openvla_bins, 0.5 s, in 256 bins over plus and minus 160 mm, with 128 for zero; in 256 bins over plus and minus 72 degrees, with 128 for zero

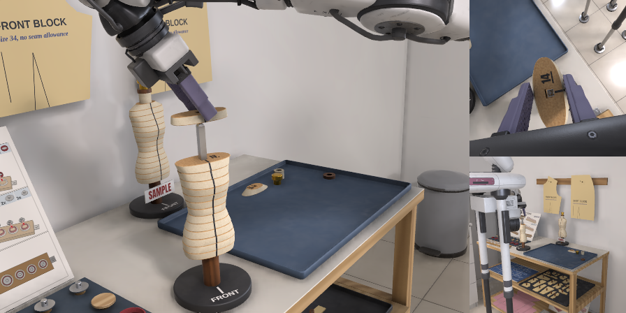R -51 -72 714, 52 69 51, 48 25 -84, 38. Base. Camera 1213, -5 -95 -30

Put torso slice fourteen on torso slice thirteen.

130 163 140 128 128 129 137 128 128 128
